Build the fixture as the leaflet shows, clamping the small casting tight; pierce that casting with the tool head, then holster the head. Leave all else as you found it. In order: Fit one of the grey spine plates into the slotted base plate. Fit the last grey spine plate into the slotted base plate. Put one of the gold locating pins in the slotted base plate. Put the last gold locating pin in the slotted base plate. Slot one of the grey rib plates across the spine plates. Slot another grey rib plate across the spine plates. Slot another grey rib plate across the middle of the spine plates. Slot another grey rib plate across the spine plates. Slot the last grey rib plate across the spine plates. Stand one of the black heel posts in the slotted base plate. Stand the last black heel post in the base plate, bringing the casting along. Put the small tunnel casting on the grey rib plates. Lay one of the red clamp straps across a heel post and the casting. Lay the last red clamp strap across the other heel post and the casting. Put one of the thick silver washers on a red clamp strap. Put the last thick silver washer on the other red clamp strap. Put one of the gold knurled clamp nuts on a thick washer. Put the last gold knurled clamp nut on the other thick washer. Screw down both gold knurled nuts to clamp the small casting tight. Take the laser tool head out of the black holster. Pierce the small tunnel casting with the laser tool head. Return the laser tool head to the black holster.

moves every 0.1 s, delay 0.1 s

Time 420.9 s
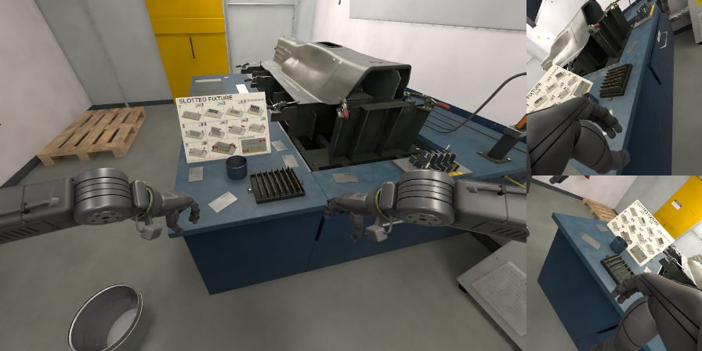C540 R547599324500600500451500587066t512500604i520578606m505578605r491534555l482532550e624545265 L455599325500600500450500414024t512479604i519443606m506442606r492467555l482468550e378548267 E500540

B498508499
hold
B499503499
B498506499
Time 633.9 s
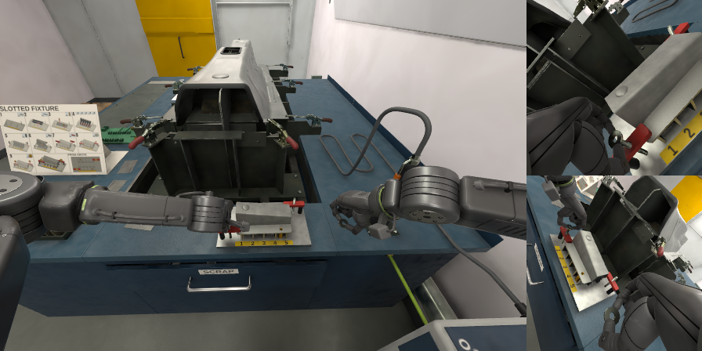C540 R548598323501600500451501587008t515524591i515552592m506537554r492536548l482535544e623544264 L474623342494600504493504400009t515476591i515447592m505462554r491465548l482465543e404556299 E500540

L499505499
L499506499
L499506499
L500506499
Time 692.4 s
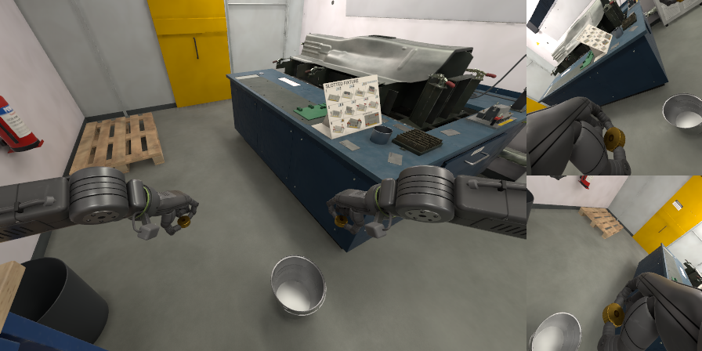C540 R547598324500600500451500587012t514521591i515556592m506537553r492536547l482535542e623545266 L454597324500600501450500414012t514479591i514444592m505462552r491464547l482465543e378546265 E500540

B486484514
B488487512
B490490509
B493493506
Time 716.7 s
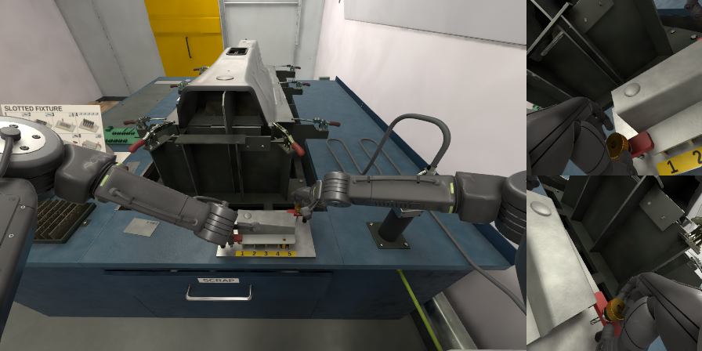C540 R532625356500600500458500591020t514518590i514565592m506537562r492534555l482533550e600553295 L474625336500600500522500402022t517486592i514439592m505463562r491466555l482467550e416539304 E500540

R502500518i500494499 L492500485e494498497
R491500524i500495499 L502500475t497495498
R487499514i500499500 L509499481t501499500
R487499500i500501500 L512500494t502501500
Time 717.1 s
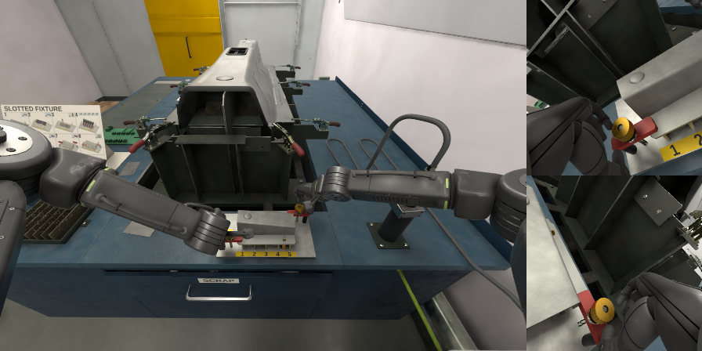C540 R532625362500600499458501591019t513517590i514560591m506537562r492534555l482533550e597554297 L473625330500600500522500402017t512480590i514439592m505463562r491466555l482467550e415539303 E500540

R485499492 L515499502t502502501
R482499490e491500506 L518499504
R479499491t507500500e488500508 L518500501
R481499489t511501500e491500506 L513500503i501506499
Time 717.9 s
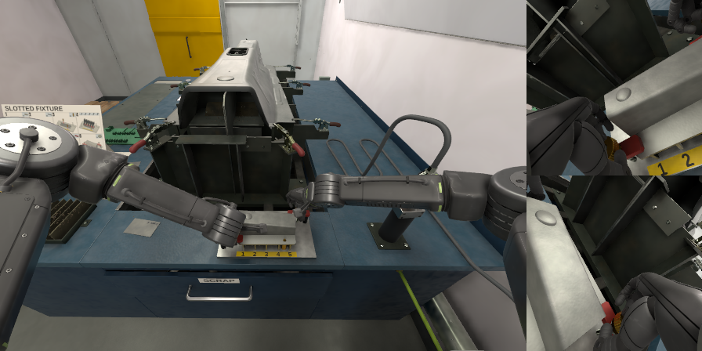C540 R528625353500600500458500591018t518518590i514561591m506537562r492534555l482533550e599554296 L479625337500600500522500402020t515485591i514441591m505463562r491466555l482467550e421540306 E500540

R515499506t496499501 L486499496t499497499i500498500
R517500509i499499500 L481500496
R519501507i499496499 L480500498t496496498e484496492
R515500507i499495499 L482500496t493495497
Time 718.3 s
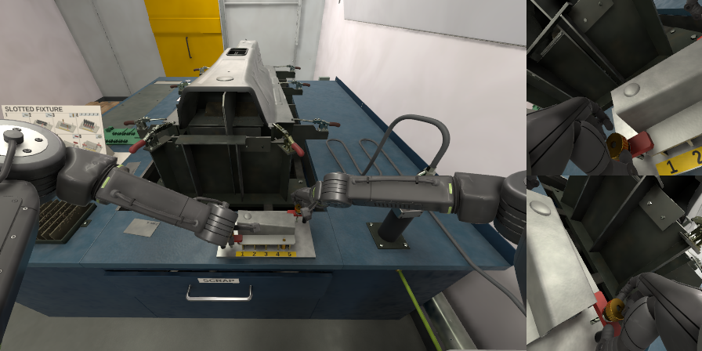C540 R532625356500600500458500591021t514518591i513565592m506537562r492534555l482533550e600553295 L474625336500600500522500402022t518486592i514439591m505463562r491466555l482467550e416540304 E500540

R502500517i500494499 L490500485t493494497
R491499523 L501499476t496495497
R486499515i500499500 L508499481t500499500
R487499501i500501500e490498507 L512500493t502501501
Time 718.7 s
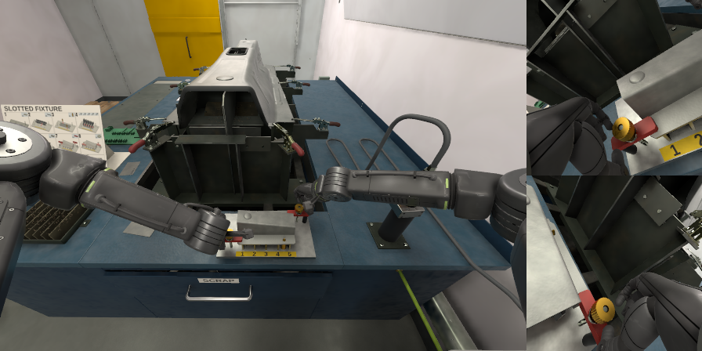C540 R532625362500600499458501591019t513516591i514559591m506537562r492534555l482533550e597553297 L473625330500600500522500402016t511480589i514439591m505463562r491466555l482467550e415539303 E500540

R486499492i500502500 L516500502
R482499490 L518500504t501502501
R479499491t507501499 L518500501
R481499489t510502499 L514500503i501506499e514500505
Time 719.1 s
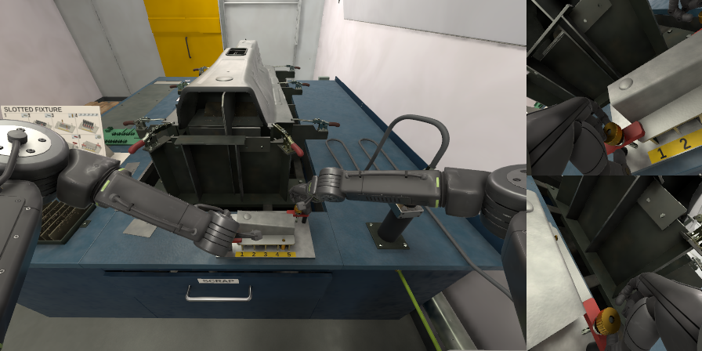C540 R528626359500600500458500591022t506515592i514561591m506537562r492534555l482533550e595553299 L478625332500600500522500402021t513482590i513435592m505463562r491466555l482467550e419540306 E500540

R491499481t512504498 L504500515i501506499e507498502
R503500477t507505497 L495500525i501506499e502499500
R512499484t501502499 L491499518i500502500
R514500496t497500500 L490499503i500499500
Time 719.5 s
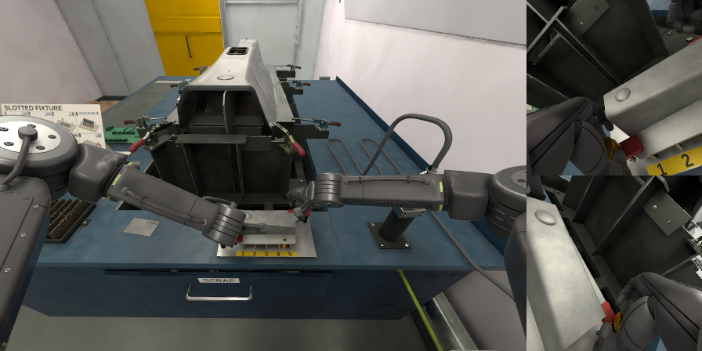C540 R528625353500600500458500591018t518519589i514561591m506537562r492534555l482533550e599554296 L479625337500600500522500402020t514485591i514441591m505463562r491466555l482467550e421539306 E500540

R515500505t496499501 L485499495
R517501509 L481500495t498497499
R519501507i499496500 L479500498t496496498
R516500506i499494499 L482500498t494495498
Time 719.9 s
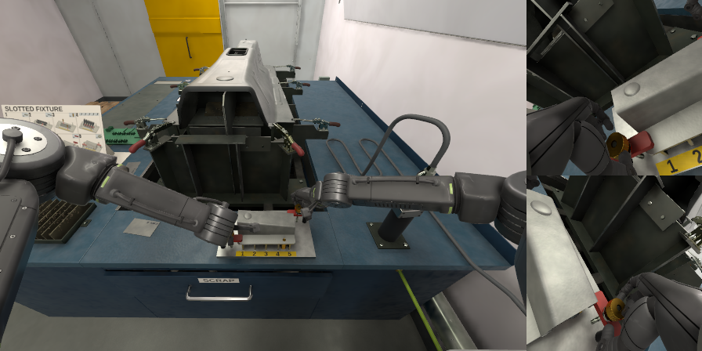C540 R532625356500600500458500591020t514518590i514565592m506537562r492534555l482533550e600553295 L474625336500600500522500402022t517486592i514439591m505463562r491466555l482467550e416539304 E500540

R507500509 L489500494t495494497
R497500511i500494499e492497506 L499500489
R487499504i500499500e487497510 L511500491t500499499e510499505
R483498497i500501500 L517500496t502501501e517499508
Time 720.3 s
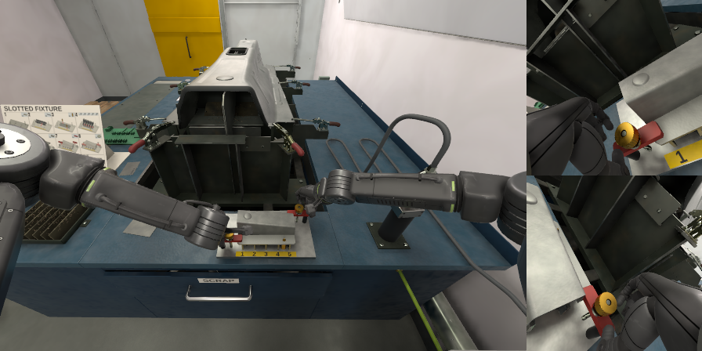C540 R533625359500600500458500591017t514518590i514559591m506537562r492534555l482533550e599553296 L472625334500600500522500402016t512480589i514439591m505463562r491466555l482467550e415539303 E500540

R487499494i500502500 L514499500t502502501
hold
hold
R499499499
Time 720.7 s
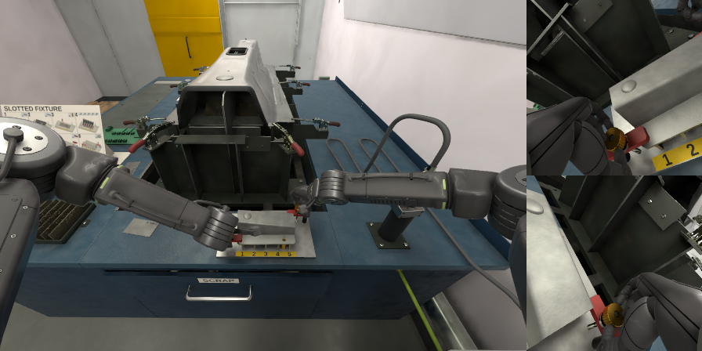C540 R530625357500600500458500591018t514518590i514561591m506537562r492534555l482533550e597553297 L476625334500600500522500402018t514482590i514439591m505463562r491466555l482467550e418539305 E500540

hold
hold
R495499497500501500500 L505500500
R488499493 L512500502
R489499487 L511500508
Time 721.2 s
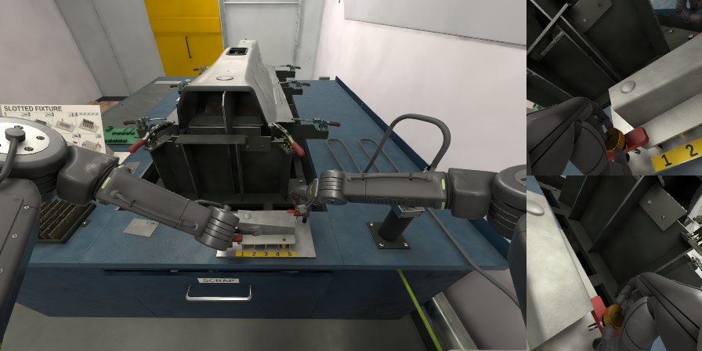C540 R528625357500600500459500591018t514518590i514561591m506537562r492534555l482533550e597553298 L477625334500600500522500402018t514482590i514439591m505463562r491466555l482467550e420539305 E500540

R496499483 L505499514500501500500
R505499487 L498499512
R508499497 L493499502
R511499506 L487499496
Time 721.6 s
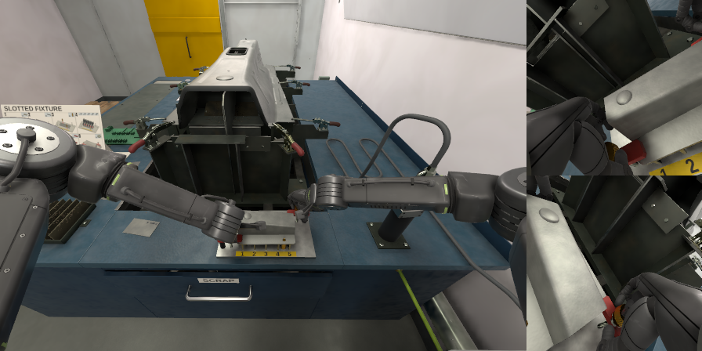C540 R528625353500600500459500591019t514518590i515562591m506537562r492534555l482533550e598553296 L478625338500600500521500402019t516483591i514439591m505463562r491466555l482467550e420540306 E500540

R515500510 L482500494t497499500
R519500508 L480500496e483497492
R519500505i499496499 L479501497t493497499e484497492
R509500512i499494499 L485501490t492496498e488498494
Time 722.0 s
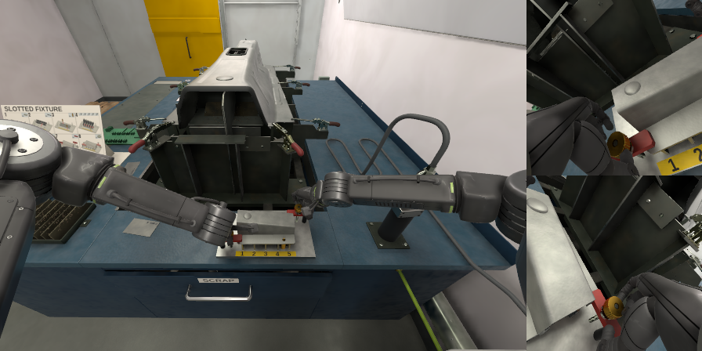C540 R533625356500600500459500591020t514518590i514565592m506537562r492534555l482533550e600553295 L473625336500600500521500402022t517486592i514439591m505463562r491466555l482467550e415539304 E500540

R496500523 L495501478t493495497e496500498
R488500521 L505500477
R487499507i500501500 L511499488t501500500
R487499495 L514499499t503501501
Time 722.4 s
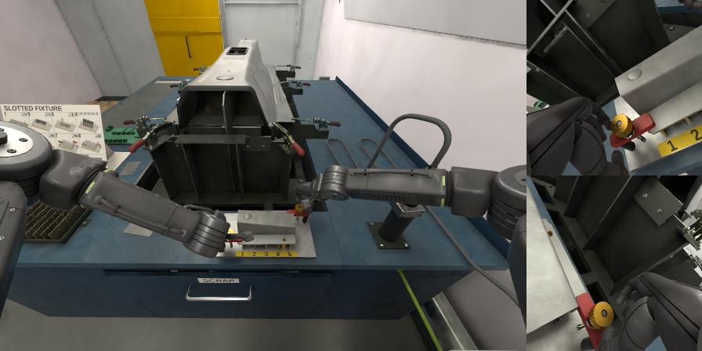C540 R532625362500600499459501591020t512516591i514560591m506537562r492534555l482533550e597553298 L473625330500600500521500402018t511481589i514439591m505463562r491466555l482467550e415539303 E500540

R484499490 L517499504
R480499491t506501500 L519500502i500502500
R478499492e489499507 L517500500i501505499
R485500486t512503499e497499502 L509500508i501506499
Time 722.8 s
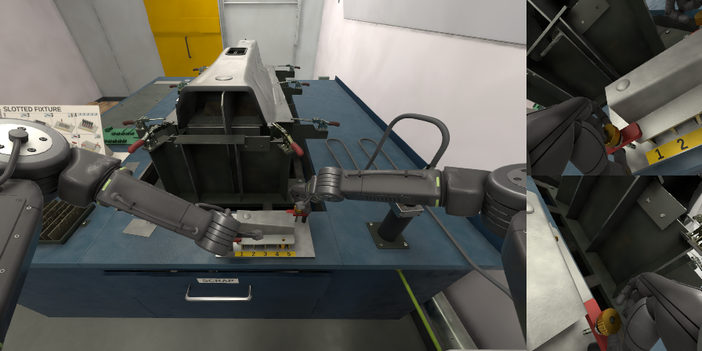C540 R527625359500600499459500591022t508514592i514561591m506537562r492534555l482533550e594553299 L478625332499600500521500402021t514483590i513435592m505463562r491466555l482467550e419540306 E500540

R497500477t511505497e509500494 L499500523i501507498
R508500479e516499489 L492500523
R513499490t499500500 L491499510i499500500
R515499502t496499501 L488499498i500498501e488497495
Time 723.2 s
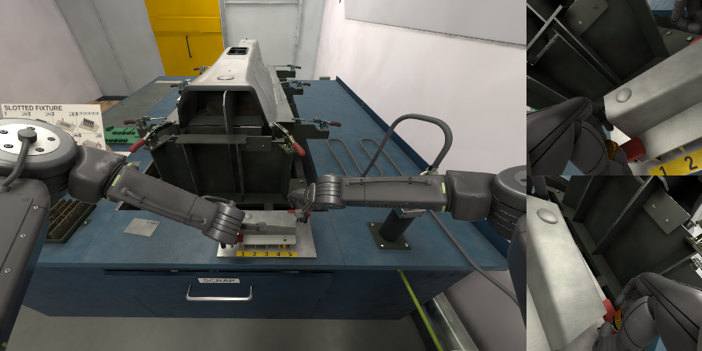C540 R528625353500600500459500591018t518519589i514562591m506537562r492534555l482533550e598552296 L478625337500600500521500402020t515485591i514441591m505463562r491466555l482467550e420540306 E500540

R516499508 L483499495e486496494
R518500508 L479500497t496497499e485497493
R518500505i499495499 L479500498t494496499
R509500512i500494499 L486500491t493495498
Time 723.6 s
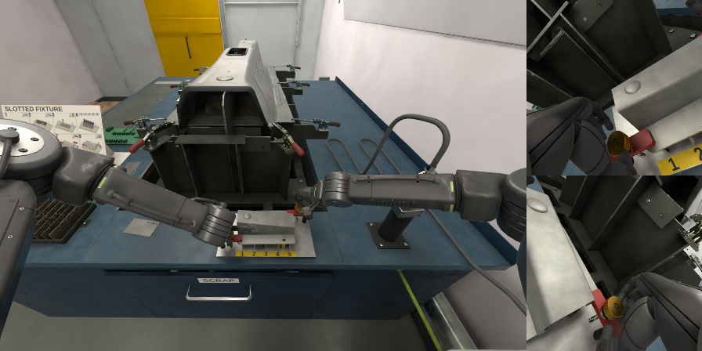C540 R533625356500600500459500591020t514517590i513565592m506537562r492534555l482533550e600552296 L472625336500600500521500402021t515485592i514439592m505463562r491466555l482467550e415539304 E500540

R496501523i500494499 L497500477t496495498
R488500520i500498500 L506500476
R487499507i500501500 L511500487t502500500
R487498495 L514500500t502501501e515500507
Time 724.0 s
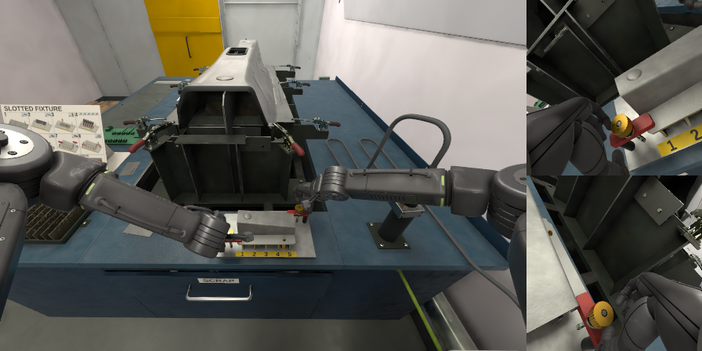C540 R532626362500600499459501591019t512516591i514560591m506537562r492534555l482533550e597552298 L473626330500600500521500402017t512481590i514439592m505463562r491466555l482467550e415540303 E500540

R483499490 L517499504
R480499491t505501499 L518499503t501501500
R479499492t509502499 L517500500i501505499
R486500486t512503499 L509500509i501506498
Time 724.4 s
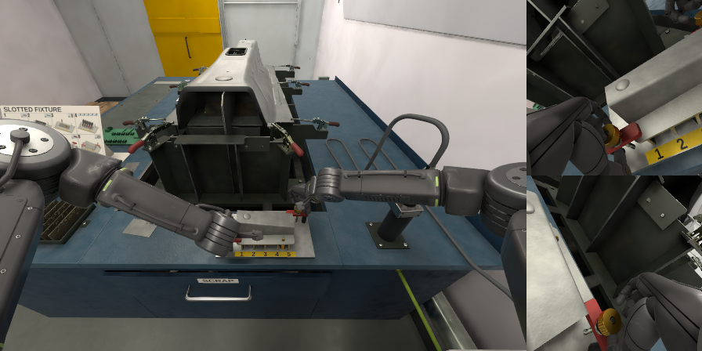C540 R527626359500600500459500591022t508514592i514561591m506537562r492534555l482533550e594553299 L478626332499600500521500402020t514482590i513435593m505463562r491466555l482467550e419540306 E500540

R497500477t510505498 L499500523i501507498
R508500479t505504498 L492500523
R513499490t499501500 L491499510i500500501e493498497
R514499502t497499500e505496496 L488499497i499498501e489497495
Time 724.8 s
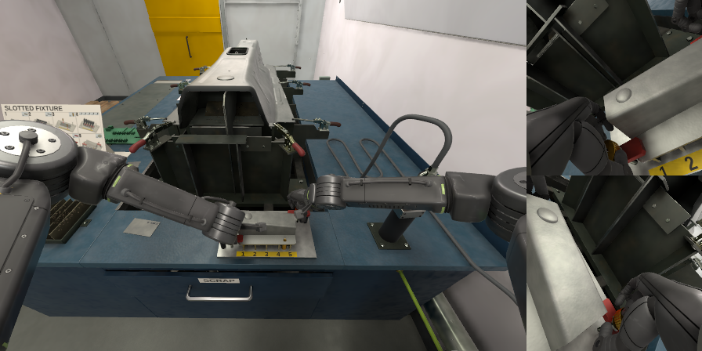C540 R528626353500600500459500591017t518519590i514561591m506537562r492534555l482533550e599554296 L478626337500600500521500402020t516485591i514441591m505463562r491466555l482467550e420541306 E500540

R516500508t496499501e502495496 L483500494e487497494
R518500508 L480500497t496498499i500499500
R518500505i499495499 L479500499t493497499
R509500512 L486500491t493495498
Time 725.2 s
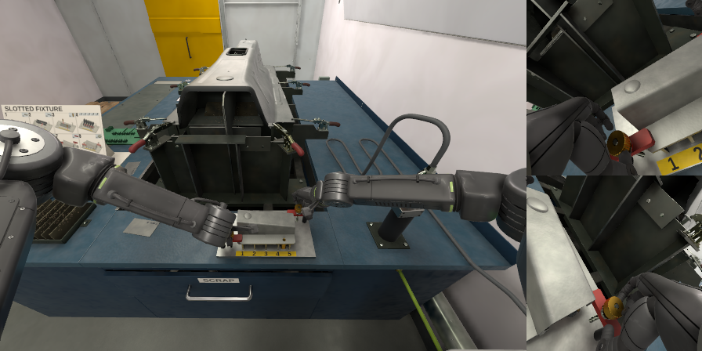C540 R533625356500600500459500591020t514518591i513565592m506537562r492534555l482533550e600552296 L473626336500600500521500402021t515485592i514439592m505463562r491466555l482467550e415540304 E500540

R497500523i500494499 L496500478t495495498
R488500520i500498500 L506500476t499498499
R487499507i500501500 L511499487t502501500e510500505
R487499495 L514499499e516499507
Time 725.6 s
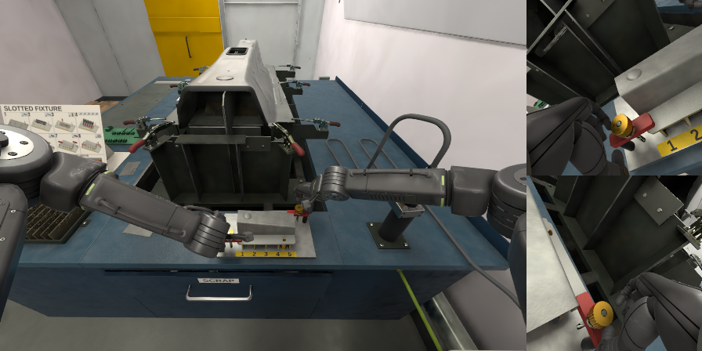C540 R532626362500600499459501591019t512516591i514560591m506537562r492534555l482533550e597552298 L473626330500600500521500402017t512481590i514439592m505463562r491466555l482467550e415540303 E500540

R484499490 L517499504t502501501
R480499491t506501499 L519500503
R478499492 L517500500
R485500485t512502498 L508500509i501507498
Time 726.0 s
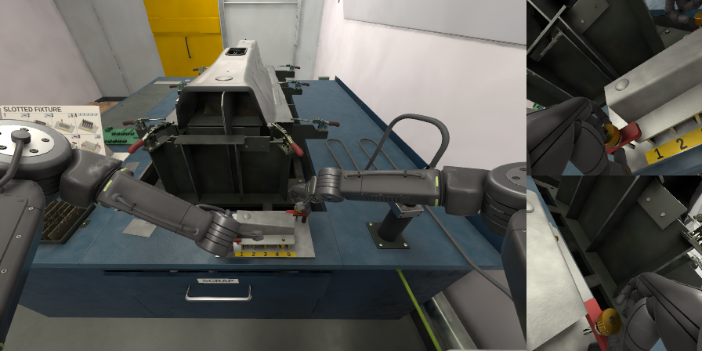C540 R527626359500600499459501591022t507514592i514561591m506537562r492534555l482533550e594553299 L478626332499600500521500402020t514482591i513435593m505463562r491466555l482467550e419541306 E500540

R497499477t512504497e509499494 L498500523
R508500480t506504497 L492500523i500505499
R513499491t499501500 L491499510i500500501
R514500502t496500501 L488499498i500498501
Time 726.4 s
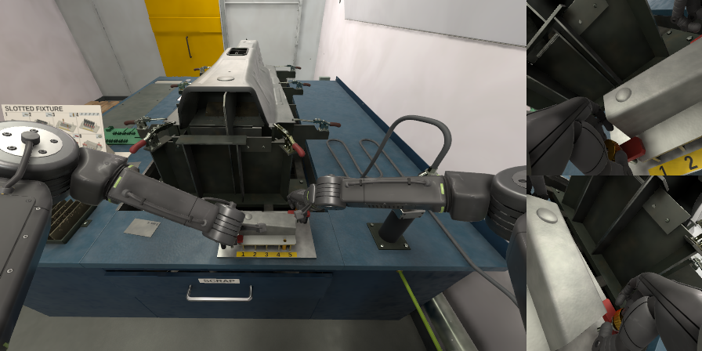C540 R528626353500600500459500591018t518519589i514562591m506537562r492534555l482533550e598553297 L478626337500600500521500402020t516485591i514441591m505463562r491466555l482467550e420541306 E500540

R516500507 L483500495t498497499
R518500508t498499501 L479500497t496497498
R518500505i499495500 L479500499
R512500507i499494499 L484500497t493495498e488497493
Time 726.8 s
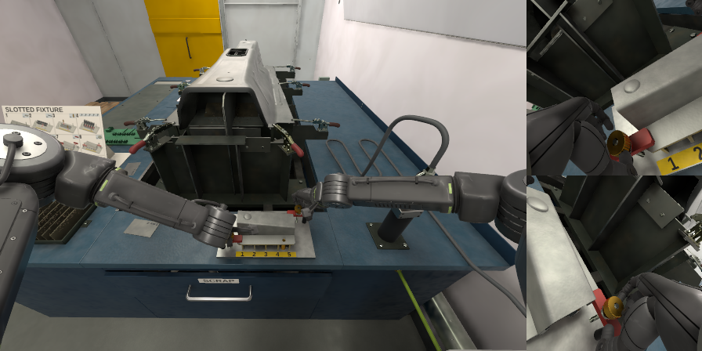C540 R533626356500600500459500591020t514518590i513565592m506537562r492534555l482533550e600553296 L473626336500600500521500402021t515485592i514439592m505463562r491466555l482467550e415541304 E500540

R503500511i500494499 L493500491t496495497
R492499508i500497499 L505499489
R484499500i500501500e488499509 L515499493t501500500
R484499495 L516500498t502502501
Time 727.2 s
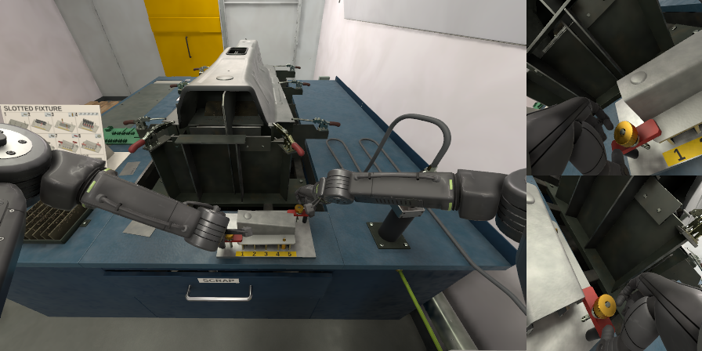C540 R532626358500600500459500591018t514518591i514560591m506537562r492534555l482533550e599552296 L473626333500600500521500402017t512480589i514439592m505463562r491466555l482467550e415540303 E500540

L511500500
hold
hold
L500499499
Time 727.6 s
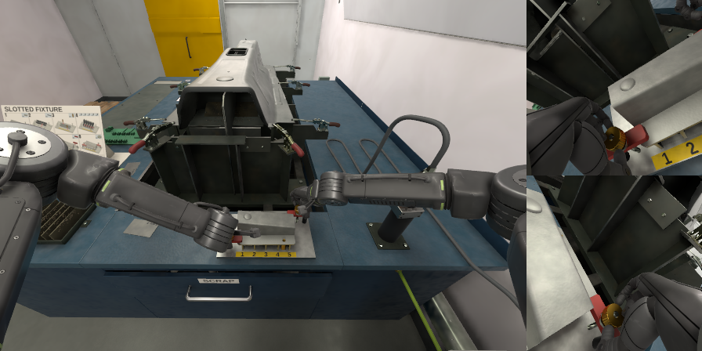C540 R530626358500600500459500591019t514517591i514561591m506537562r492534555l482533550e597553297 L476627334500600500521500402018t513482590i514439592m505463562r491466555l482467550e418541305 E500540

hold
R498499498 L502499500
R491499494 L509499501
R487500490 L513499505500499500500
R492500484 L509499511
R500500483 L501499514
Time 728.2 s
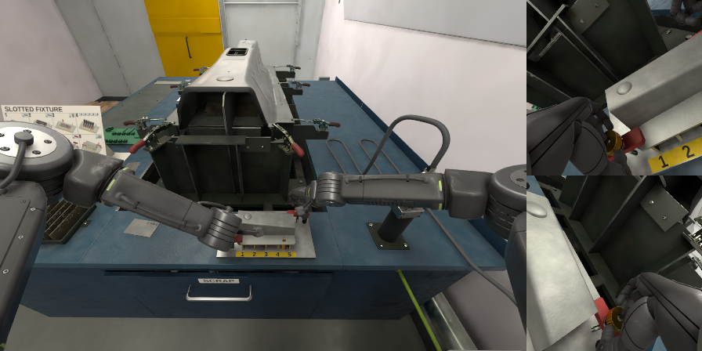C540 R527626356500600500459500591019t514517591i514561591m506537562r492534555l482533550e597553298 L479626335500600500521500402019t513482590i514439592m505463562r491466555l482467550e421541306 E500540

R507499492 L495499507
R510499502 L490499498
R513500508 L485499495t499499500
R518500509500500500500 L481500495e483497492
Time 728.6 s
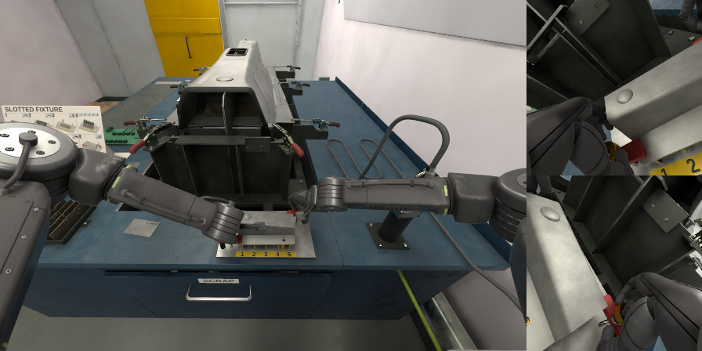C540 R528626354500600500459500591020t514517591i515563592m506537562r492534555l482533550e599553296 L477626337500600500522500402020t518484591i514439592m505463562r491466555l482467550e419541306 E500540

R520501506e507496494 L479500497500500500500t494498500e483497491
R515500507i499495499 L481501495t493496499e485497492
R502500518i500493499 L490500484t492494498e493499496
R491499524i500494499 L501500476t495494498
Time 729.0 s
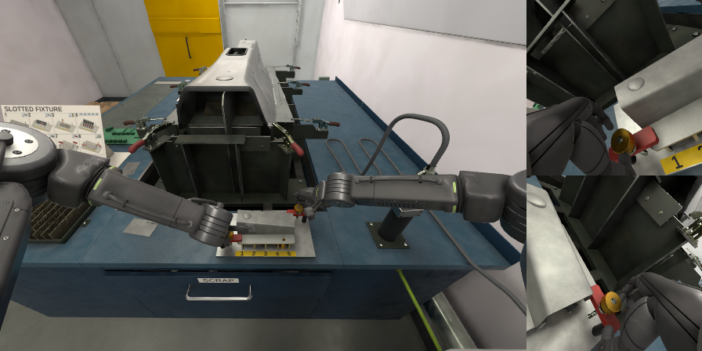C540 R534626356500600500459500591020t514517591i513564592m506537562r492534555l482533550e600552295 L472625336500600500522500402022t515485592i514439592m505463562r491466555l482467550e414540304 E500540

R487499515i500499500 L509500481t499498499
R487498501i500501500r500499500 L512500494t502501500
R485499492 L515499502
R482499490i500501500 L518499504
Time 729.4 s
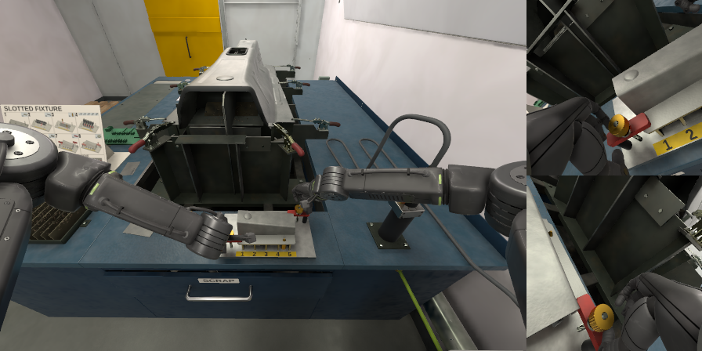C540 R531626361500600500459500591019t509516591i514560591m506537562r492534555l482533550e596552298 L474626331500600500522500402019t513481590i513436592m505463562r491466555l482467550e416541304 E500540

R479500491t507502499i500501500 L518500501i501504499
R481500489t511503499 L513500503i501506498
R491500482t511504498 L503500516i501507498e506499502
R504500477t507505497 L495500525e502499500
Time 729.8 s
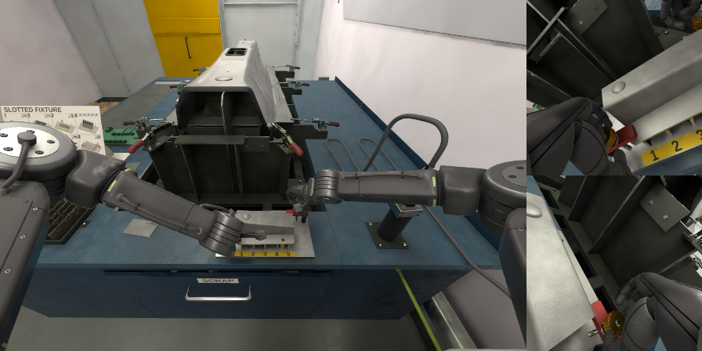C540 R525626358500600500459500591020t514516591i514561591m506537562r492533555l482533550e594553300 L479626332500600500522500402020t513482590i514437592m505463562r491466555l482467550e420541306 E500540

R512499484t500501499 L492499517e496498498
R515498496t497499500 L490499503i499499500e490499496
R515499506t496499501 L485499496i500498501e486499494
R517500509 L480500495e485499493
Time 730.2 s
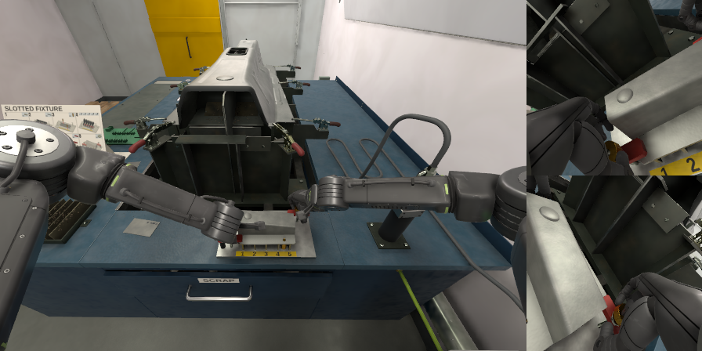C540 R528625354499600500458500591019t515518590i515564592m506537562r492533555l482533550e598552297 L477626337500600500522500402020t517485591i514440591m505463562r491466555l482467550e418540305 E500540

R519500507 L479500498t495497499
R515501508i499494499 L482500496t493495498
R503501517i499493499 L492500485t493494498
R492500523i500495499 L501500476t496495498
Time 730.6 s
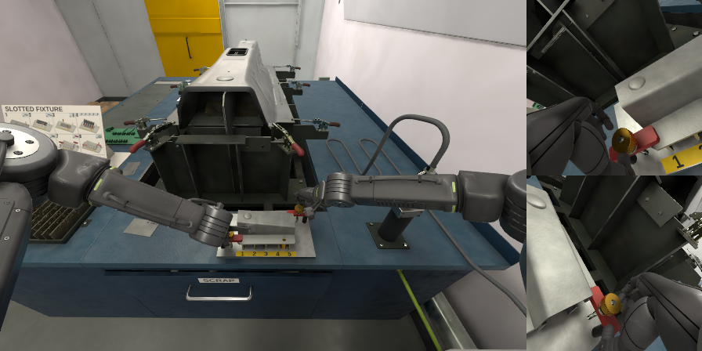C540 R534626357500600500459500591019t514518590i514562592m506537562r492533555l482533550e600552296 L472626336500600500522500402020t514483591i514439592m505463562r491466555l482467550e413540303 E500540

R487499514i500499500 L508500481t500499500
R487498501i500501500 L512499494t502501500
R485498492i500502500e492499505 L516499502t502502501e515500507
R482499490 L518499504e519500508
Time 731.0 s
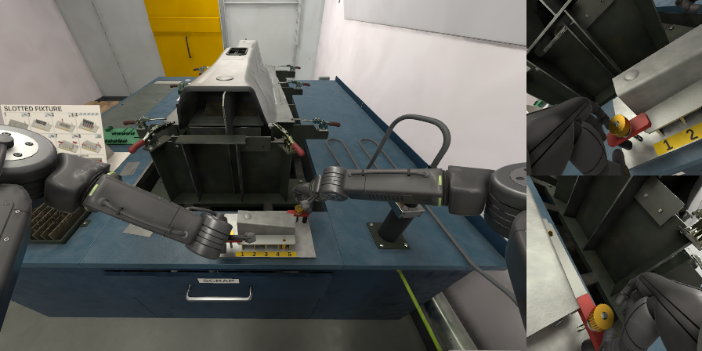C540 R531626361500600500459500591018t509517591i514560591m506537562r492533555l482533550e596552298 L474626331500600500522500402019t513481590i513436592m505463562r491466555l482467550e416541304 E500540

R479499491t508500500 L518500501t501501500e519500508
R480499488t511500500 L514499503i501506498
R489499477t517500500 L503500514i500505498
R498499471t520501499 L493499524i500503499
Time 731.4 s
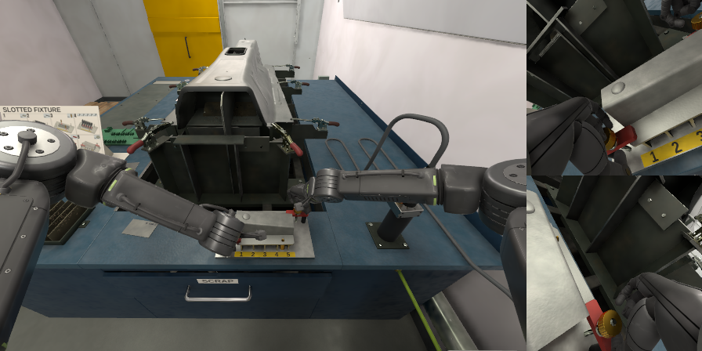C540 R526626358500600500459500591020t500516591i514561591m506537562r492533555l482533550e593552299 L479626332500600500522500402019t514483590i514439591m505463562r491466555l482467550e419541306 E500540

R505499482t516503498 L488500517i500500501
R512500498t501501499 L489499504i500499501
R516500507t495500500 L486500497
R517500509t494499501 L481500496t496497499i500499500
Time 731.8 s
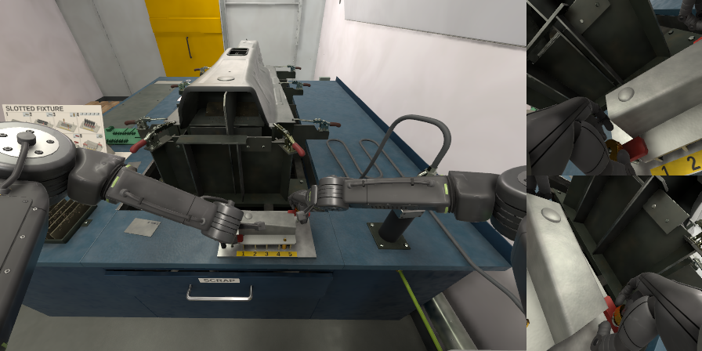C540 R529626354499600500458500591019t519518590i515562591m506537562r492533555l482533550e598552297 L477626337500600500522500402020t518484591i514440592m505463562r491466555l482467550e418541306 E500540

R520500507i499498500 L478500497e485497492
R515500507i499496500 L481501494
R502500516i499494499 L488501483t488495498
R489499523 L497500476t490494497
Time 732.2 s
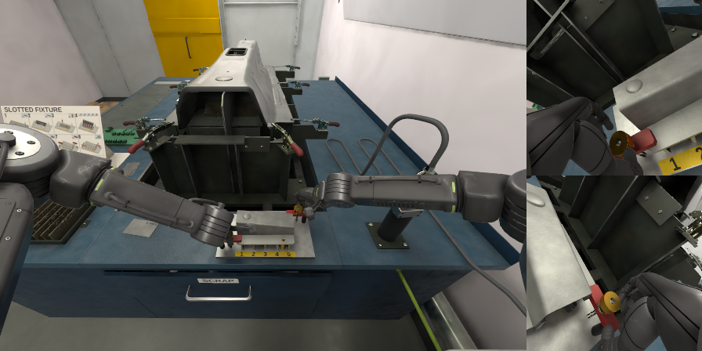C540 R534626357499600500459500591019t514517590i514562592m506537562r492533555l482533550e599552296 L471626335500600500522500402021t518485592i514439592m505463562r491466555l482467550e413541303 E500540

R485499515i500499500 L506500482t495497499
R487499501i500501500e488498508 L513499494t500500501
R486499492 L517499502t502501501e516500507
R482499491t504503499 L518500504e518500508
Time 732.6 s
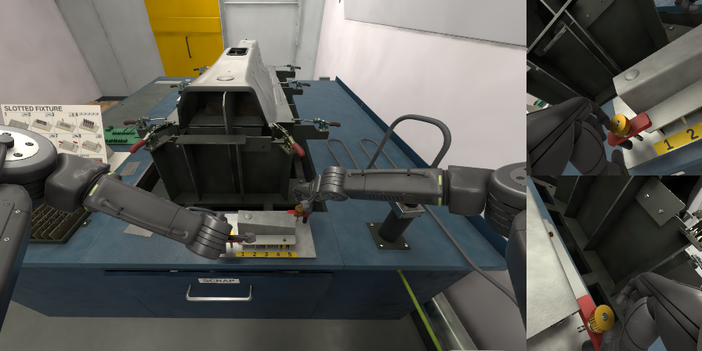C540 R531626361500600500459500591020t509516591i514561591m506537562r492533555l482533550e595551298 L474626331500600500522500402019t512481590i513436592m505463562r491466555l482467550e416541304 E500540

R479499492t507502499 L518499502i501504499
R481499489 L514500503t501501500i501507498
R490499478t514503499 L504500515
R498498473t516504498 L494500524
